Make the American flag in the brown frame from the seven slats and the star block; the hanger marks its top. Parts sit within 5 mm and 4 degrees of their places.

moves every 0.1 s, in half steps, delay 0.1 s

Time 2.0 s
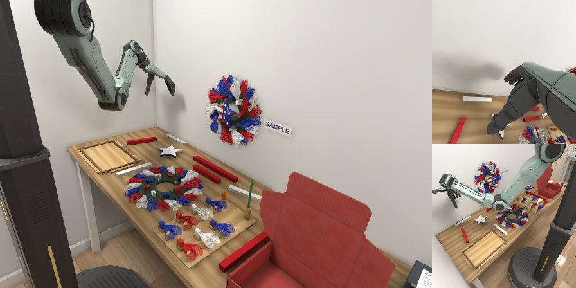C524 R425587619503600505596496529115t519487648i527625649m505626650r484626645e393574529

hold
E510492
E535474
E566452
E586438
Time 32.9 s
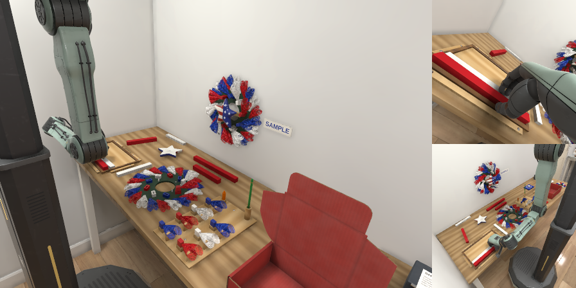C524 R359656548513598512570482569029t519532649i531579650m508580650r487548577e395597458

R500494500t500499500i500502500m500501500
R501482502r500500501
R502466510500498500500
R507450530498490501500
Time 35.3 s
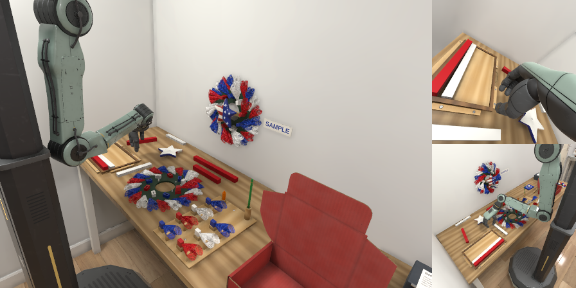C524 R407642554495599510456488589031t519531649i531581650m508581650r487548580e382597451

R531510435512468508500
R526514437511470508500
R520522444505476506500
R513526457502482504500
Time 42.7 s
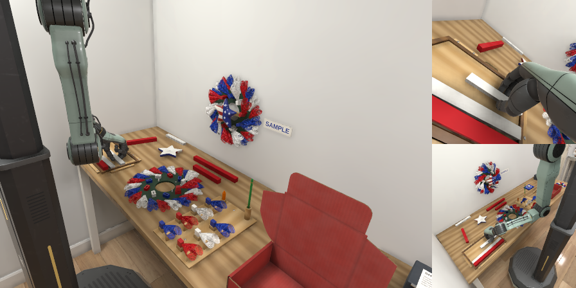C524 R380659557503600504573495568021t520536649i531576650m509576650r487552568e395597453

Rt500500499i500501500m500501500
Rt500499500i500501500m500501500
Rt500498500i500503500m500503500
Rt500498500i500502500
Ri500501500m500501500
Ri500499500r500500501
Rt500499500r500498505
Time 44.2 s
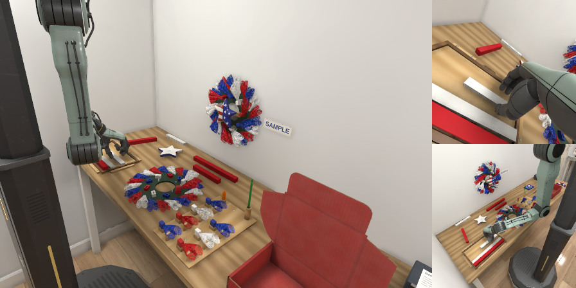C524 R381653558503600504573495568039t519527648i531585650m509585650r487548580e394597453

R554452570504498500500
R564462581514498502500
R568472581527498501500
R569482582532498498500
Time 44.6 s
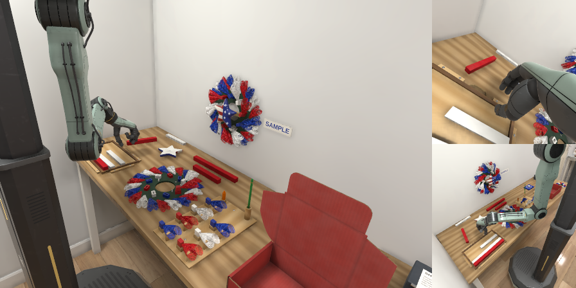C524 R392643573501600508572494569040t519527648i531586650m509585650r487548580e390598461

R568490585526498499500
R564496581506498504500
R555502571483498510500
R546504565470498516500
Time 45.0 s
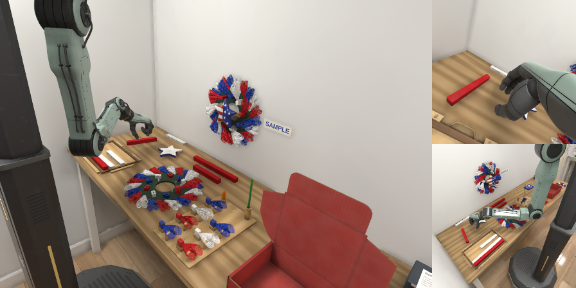C524 R407640592499598522571485568040t519527648i531586650m509585650r487548580e390598470

R540502557466496518500
R538502548466496518500
R535502546469498519500
R532504545471498518500
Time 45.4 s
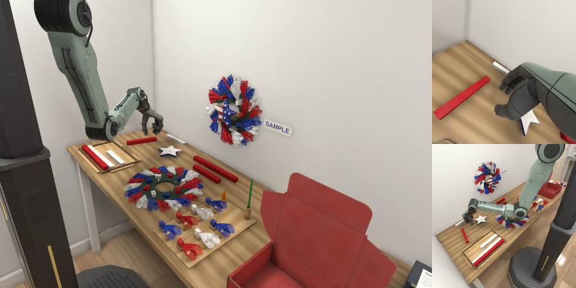C524 R416641604486599497570512571040t519527648i531586650m509585650r487548580e394592496

R531506543474498514500
R531506538477498513500
R530506537483498510500
R528508536486500509500
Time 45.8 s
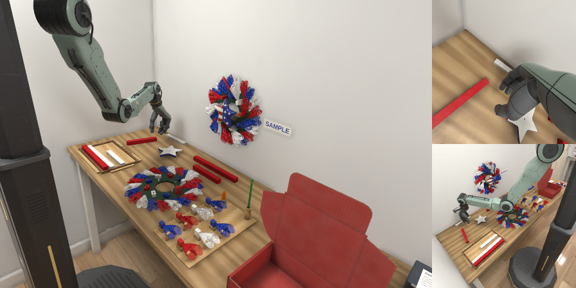C524 R422642612473593476565536567040t519527648i531586650m509585650r487548580e402581519

R522508527491500504500
R512506516
R505506506
hold
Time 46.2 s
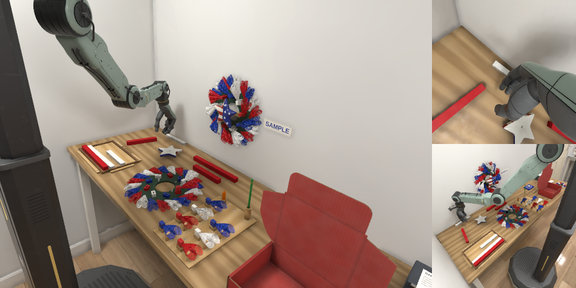C524 R427644618470590468563544564040t519527648i531586650m509585650r487548580e407571530

hold
hold
hold
hold
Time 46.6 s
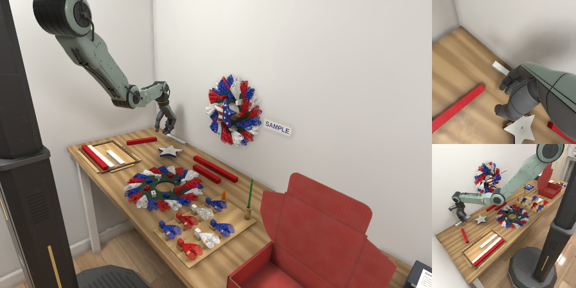C524 R427644618470590469564543564040t519527648i531586650m509585650r487548580e407571530

hold
Rt501500500i500501500
Rt521509500i501514501m500508502r500500502
Rt550532490i502544495m500528505r499501522
Rt559556471i503568479m499565495r496536558
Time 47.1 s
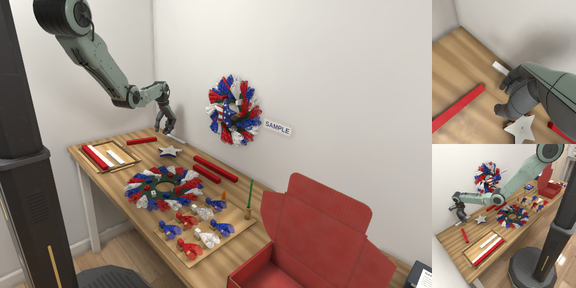C524 R427644618470590469564543564041t526529649i531590650m509587651r487548580e407571530

Rt537570453i502560472m497578477r492598550
Rt499565451m497560470r492617509
Rt483542468i500512489m498529478r496578480
Rt487518486i500508491m499511489r499528482
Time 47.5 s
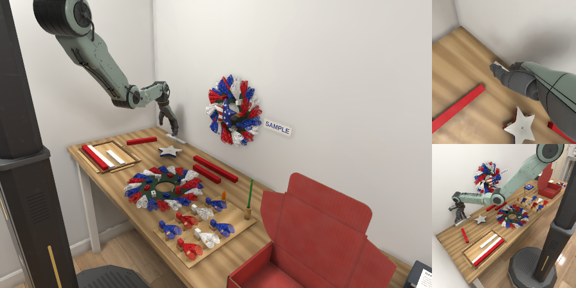C524 R427644618470590469564543564044t584605603i534663625m506672633r479641640e407571530

R500500500t494506496m500505495r500509491
R500504500t497502499r499506494
R501518502t498501501
R501532502t499500501
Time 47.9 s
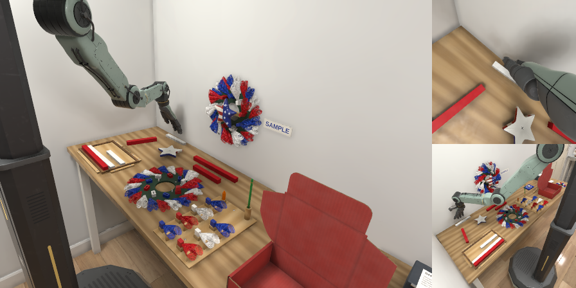C524 R427644618470590469564543564035t570624588i534671616m506684622r478672618e407571530

R502536499
R502534499
R500522500501500502500t501500500
R500510500
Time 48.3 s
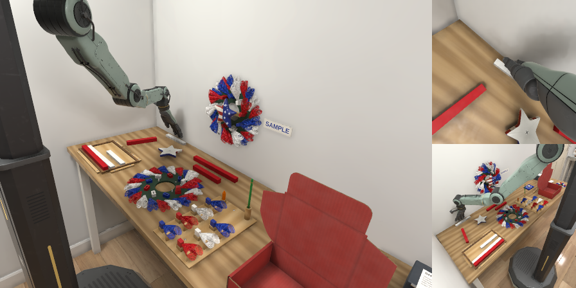C524 R427652618470590469563543564035t569624589i534671616m506684622r477673617e408569532

R496502497
R491500491t499501500
R480500481t498501500
R471500471t500500499
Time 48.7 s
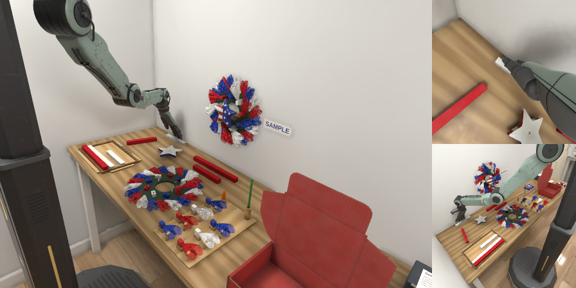C524 R426653618469590469563544564035t571623589i534671616m506684622r477673617e407570531

R467502467t500500499
R470502468t499500500
R479500479
R490498489
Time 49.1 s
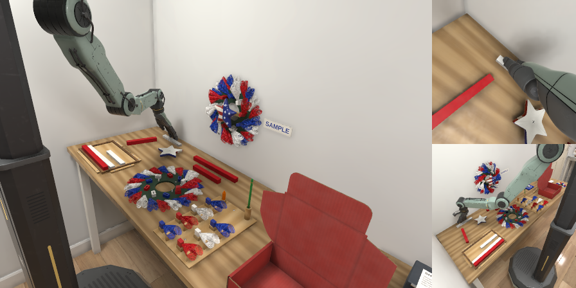C524 R420653611470590470563543564035t570624588i534671616m506684622r477673617e403578522

R498492496
R501482502
R502466504
R500456500
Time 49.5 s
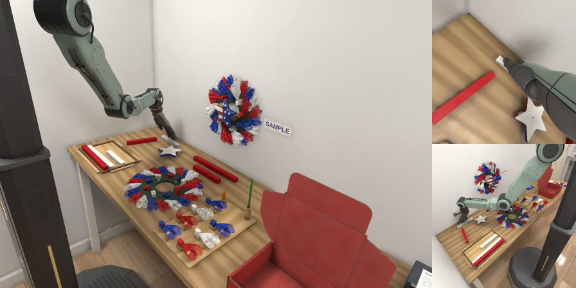C524 R419651610469590469563543564035t569624589i534671616m506684622r477673617e402579521

R499458498
R497468499
R497484499
hold
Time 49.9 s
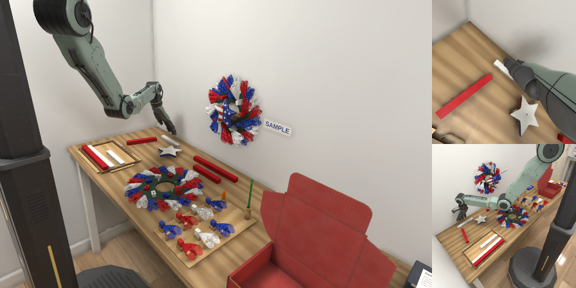C524 R418642610469590470563543564035t569624589i534671616m506684622r477673617e402579520

R500500500
hold
hold
Rt514489507i500494508m500496504r500497503
Rt526459526i498479520m501482515r502469522
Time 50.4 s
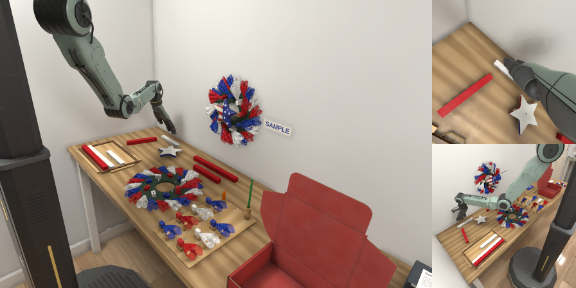C524 R418642610469590469563544564035t570623589i534671616m506684622r477673617e402579521

Rt513424547i497469525m502465523r505409520
Rt470401551i497463523m502455520r508386474
Rt433408533m501465512r507420440
Rt442446512i499486506m501479504r504472447
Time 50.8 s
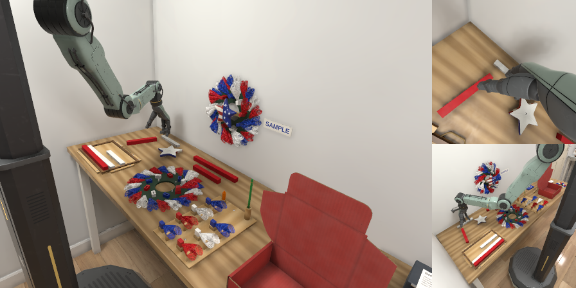C524 R418642610469590469563544564087t571531646i531634646m508639647r485559617e402579521

Rt470470498
Rt485487496
R503500501t491499499i500495501m500497500r500500499
R512502508505500496500t495507500i500492501m500494500
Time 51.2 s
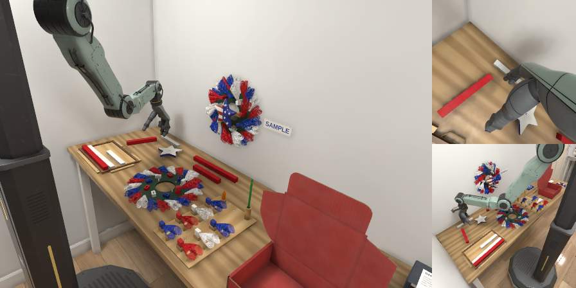C524 R418642610469590469563544564115t522488648i531625649m509626650r487548580e402579521

R523504516508500489500t499511501i500490501m500492501
R526506519516500482500t500511500i500490500m500490500
R527506520524500476500t499510500i500490500m500490500
R527506516532500470500t500510500i500490500m500489500
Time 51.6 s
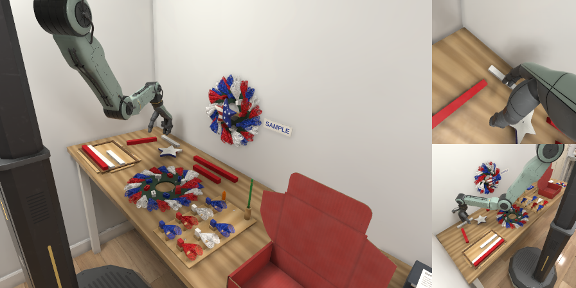C524 R424643614479595478567531568092t520502649i530611650m508615650r487548580e402580519

R527506516537500465500t500510500i500490500m500490500
R528510518536500463500t500511500i500490500m500489500
R529512520537500465500t500510500i500490500m500490500
R527514520530500470500t500510500i500489500m500489500
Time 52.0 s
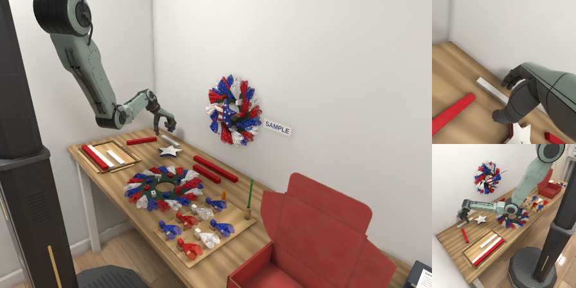C524 R431645619504600504570495571066t519515649i530598650m508601650r487548580e398587509

R524514518521500479500t500509500i500489500m500489500
R517510512512500488500t500509500i500495500m500489500
R510510507506500495500t500507500i500495500m500495500
Rt500502500i500496500m500495500
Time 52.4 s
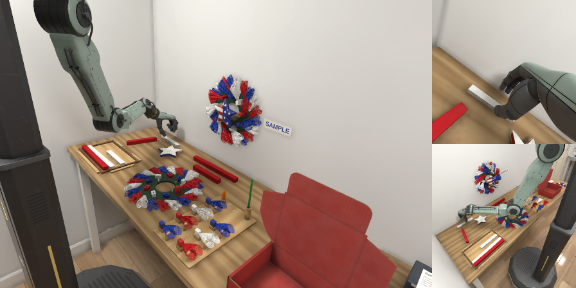C524 R436647623517597517568476569042t519526649i530587650m508587650r487548580e396589505

R502502499t500499500i500499500m500499500
Rt500504499i500497499m500496499r500500499
Rt500501500i500499500m500498500r499500500
R500500500t500503500i500498500m500498500r500500499
Rt501508498i500495499m500496499r500500497
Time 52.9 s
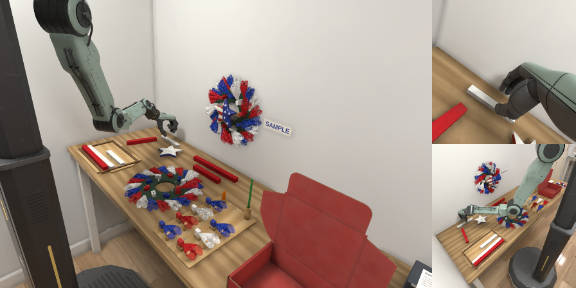C524 R437648623517597518568475569034t520530648i530583650m508583649r487548579e396589505

Rt499500500i501500500m500499500r500500501
Rt500497500i500502500m500501500
Rm500502501r500500502
hold
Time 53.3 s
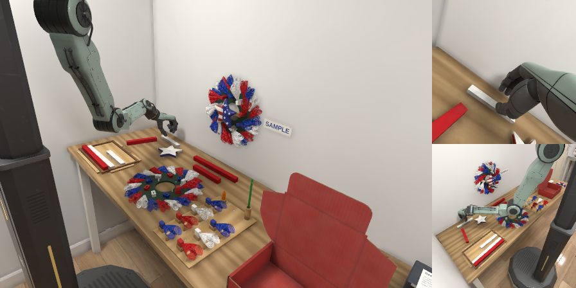C524 R437648623517597518568475569032t519531648i531582650m508582649r486548580e396589505

R501502502498500501500
R504512505494502505500
R508522507490506511500
R510532511487508515500
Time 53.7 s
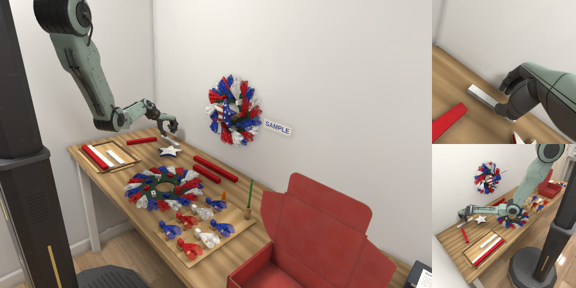C524 R437649624516597516569478569035t520529648i530583650m508583650r486548580e397588506

R510536513485506516500
R508536507486506513500
R505530502491504509500t500501501m500498500
R503520501t500504501i500496501m500494500
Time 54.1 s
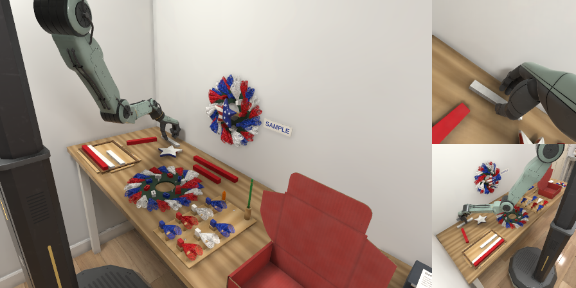C524 R439657625506600505574493567035t520529648i530583650m508583650r486548580e400582517

R500512500t500508500i500492500m500491499
R500506500500500500500t500506500i500490500m500494500
Rt500505500i500494500m500495500
Rt500503499i500499499m500499499
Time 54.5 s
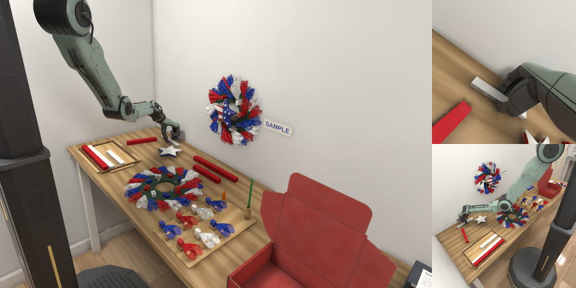C524 R439660625504600503575495566022t520535649i530576650m508575650r486548580e401580519

Rt501510497i499497498m499496498r500500497
Rt501517494i499494497m499493496r500500496
Rt501518495i499492498m499492497
Ri499491498m500491497r500500496
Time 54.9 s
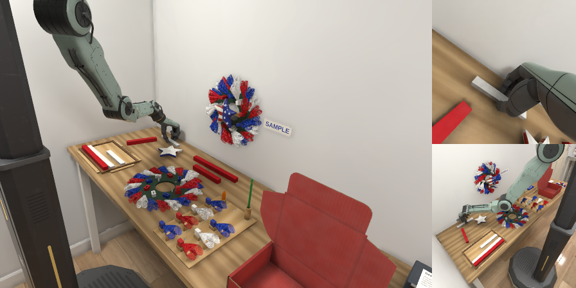C524 R439661625504600503575495566020t520536648i530575649m508575649r486548577e401580519

Rt501517495
R500496500r500500497
R500482500r500501497
R496464497
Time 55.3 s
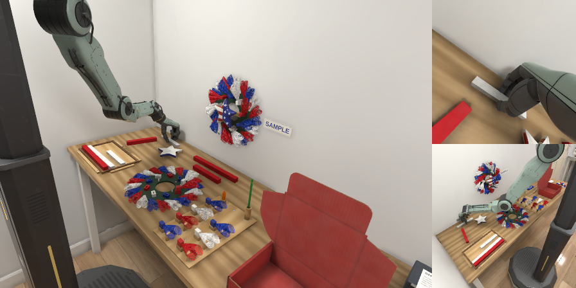C524 R439660625504600503575495566019t520537648i530575650m508574650r486548573e401580519

R483450488501498497500r500501497
R468442475500496496500
R453450456500496496500r500501497
R440466442503496496500
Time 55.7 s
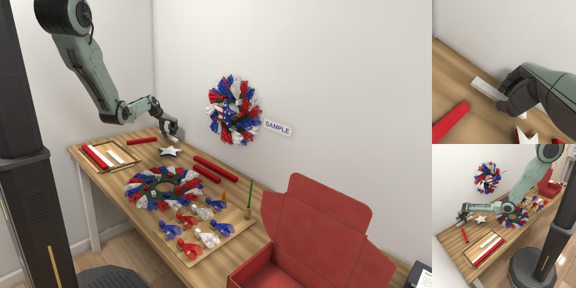C524 R436650623506600504574493567019t520537648i530575650m508574650r486550570e398585512

R431480428503498496500
R423488421502498499500r500501499
R420496414503498501500
R419498412
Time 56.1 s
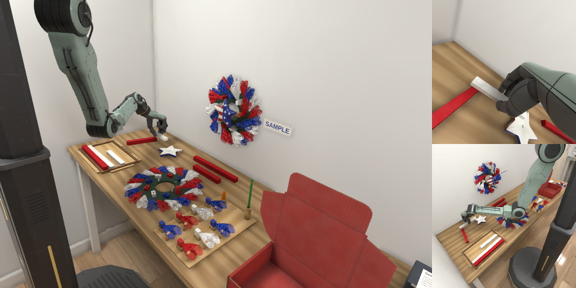C524 R421644608508599506572490569019t520537648i530575650m508574650r486551568e392593494

R420500409497500504500
R421504411
R422506413495500504500
R421508411494498505500
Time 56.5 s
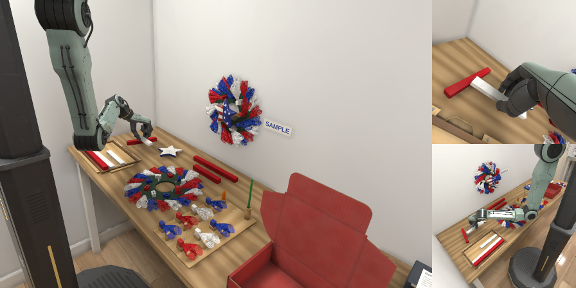C524 R403644588507600507572490569019t520537648i530575650m508574650r486551567e389597474

R431514422
R451524446495500504500
R471526467
R487520486
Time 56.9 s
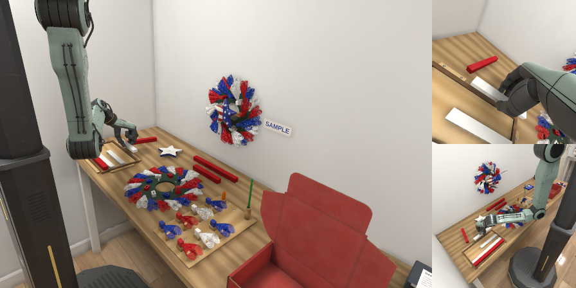C524 R389647572504600505572494569019t520537648i530575650m508574650r486551567e390598462

R496512497
R500506500
hold
R500502500
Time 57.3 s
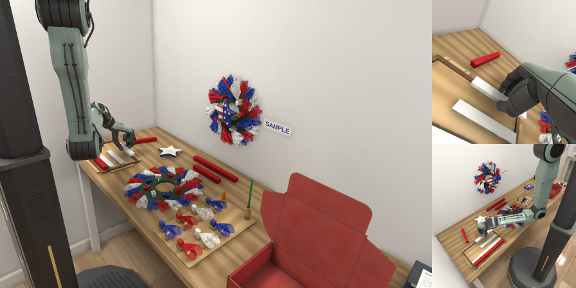C524 R387650570504600504572495569019t520537648i530575650m508574650r486551567e390598461

hold
hold
hold
hold
R499522498
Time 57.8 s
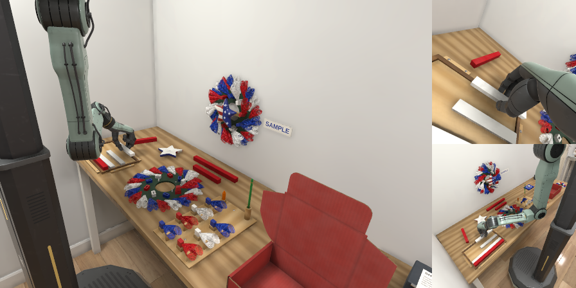C524 R387650570503600504572495569019t520537648i530575650m508574650r486551567e390598461

R496542497501502497500
R497536499
R498520501
R503508496
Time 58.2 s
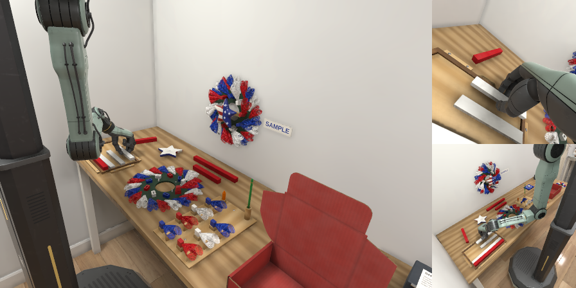C524 R386657569505600504572494569019t520537648i530575650m508574650r486551567e390598461

R505502496
hold
hold
hold
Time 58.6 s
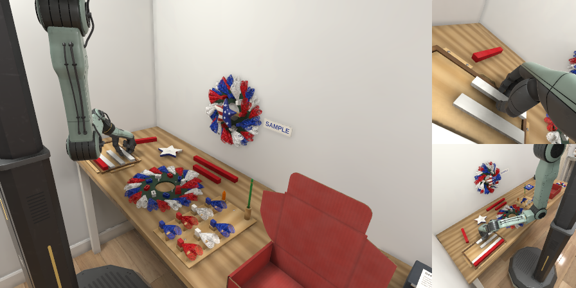C524 R387658569505600504572494569019t520537648i530575650m508574650r486551567e391598461

Rt500509498i499496499m500495498
Rt499500500i500499500m500499500
Rt500499500i500501500m500501500
R500498500
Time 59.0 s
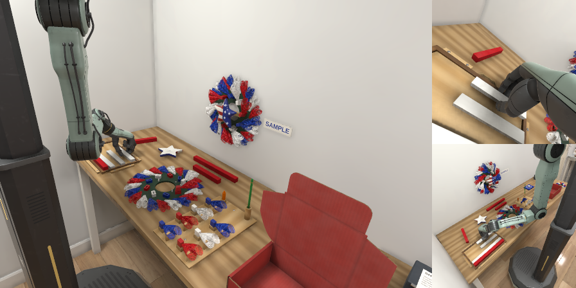C524 R387658569505600504572494569021t520535649i530575650m509575650r486551567e391598460

Rt500500499i500501500m500501500
Ri500502500m500501500
Rt500497500i500503500m500503500
Ri500503500m500503500r500500501
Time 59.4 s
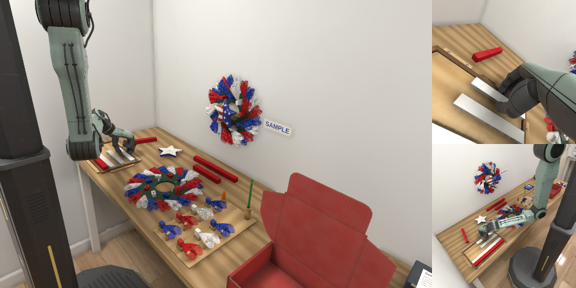C524 R387657569505600504572494569024t520534648i530577650m509577650r486551567e391598460

Rt500499501m500503500r500498505
Ri500501500r500499506
Rr500499506
Rr500499506
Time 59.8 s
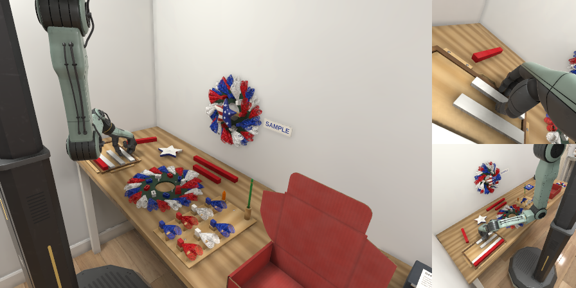C524 R387657569505600504572494569029t520532649i530580650m509580650r486550572e391598461

Rr500499506
R500498500r500499504
R502488499t500497500i500503500m500503500
R505474497
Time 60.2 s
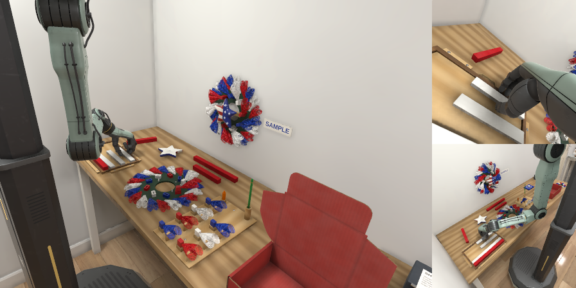C524 R387657569505600504572494569029t520532649i530580650m509580650r486549579e391598461

R520460491
R542448485
R565446479499500503500r500500501
R585452469497500504500
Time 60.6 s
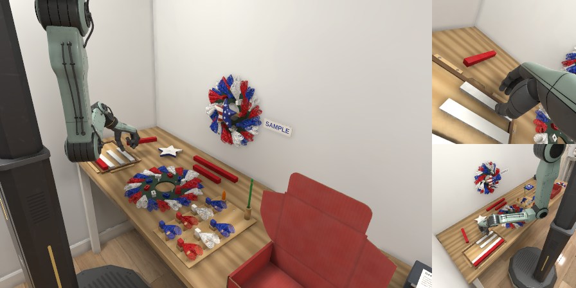C524 R394647567504600504572494569034t519530649i531583650m509583650r486548579e391598457

R595460467495500504500
R595470467495500503500
R593478468496500502500
R593484468
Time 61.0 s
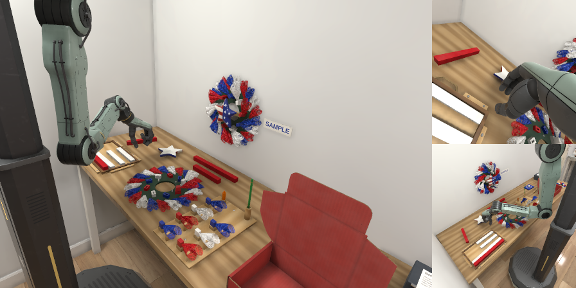C524 R414639559500600501572499569034t519530649i531583650m509583650r486548580e389597451

R593486468
R593490468
R593494468
R595496467
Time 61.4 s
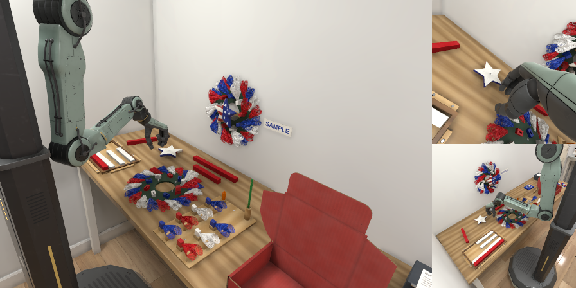C524 R435636552499600501572500569034t519530649i531583650m509583650r486548580e384597449

R597500466501500497500
R598504463504500494500
R600508460508500489500
R602510459512502483500
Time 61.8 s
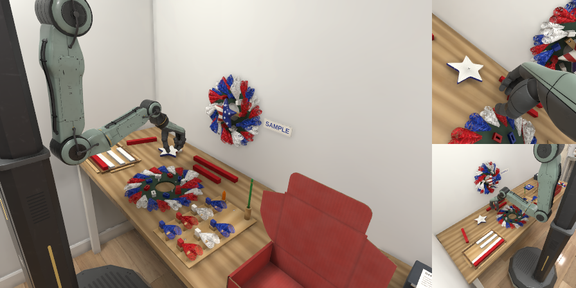C524 R457637544502600503572497570034t519530649i531583650m509583650r486548580e382597454

R602514459517502479500
R602518459517500479500
R603522461512500483500
R592526466508502489500
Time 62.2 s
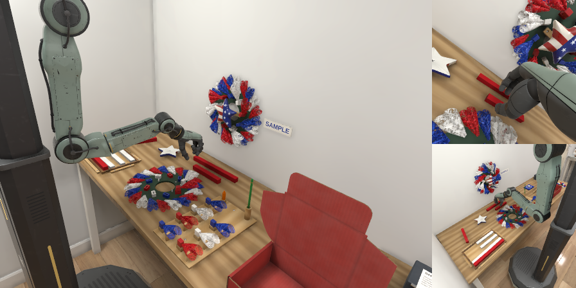C524 R480640535515598515570479568034t519530649i531583650m509583650r486548580e380597458

R570526476
R546522485
R521514493
R505510497
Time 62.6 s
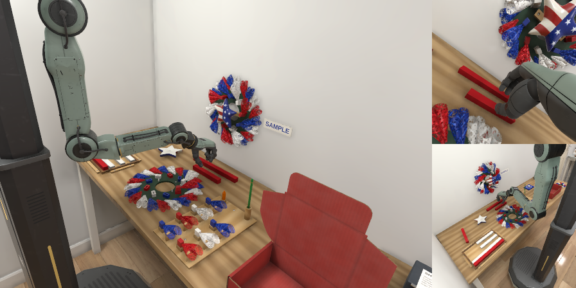C524 R495645530517597517570475567034t519530649i531583650m509583650r486548580e388598463

hold
hold
hold
hold
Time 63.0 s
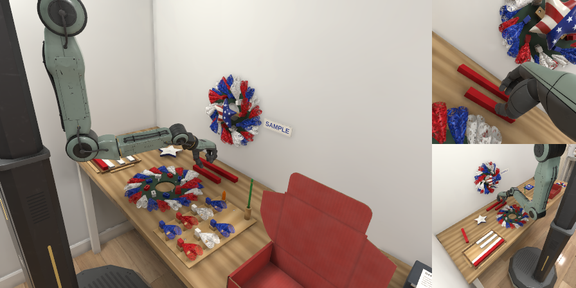C524 R495646530518597517570475567034t519530649i531583650m509583650r486548580e388598463

R500500500
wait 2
R504512503495500504500
R507524506490498511500
R511532508485498516500
R511538508483500517500
